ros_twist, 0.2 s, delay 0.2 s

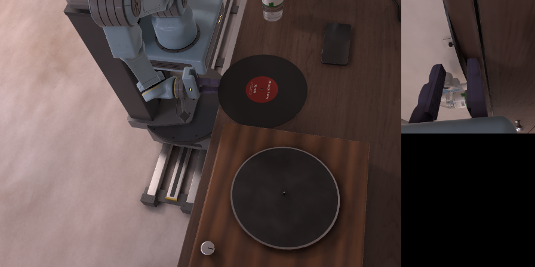R 286 -286 -5, 100 9 0, 0 0 -100, 28. Camera 529 -875 896, -24 42 -87, 96 24 -15

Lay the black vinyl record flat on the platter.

twist: {linear: {x: 0.002, y: 0.000, z: 0.002}, angular: {x: 0.00, y: 0.00, z: 0.00}}
gripper: {position: 0.001}
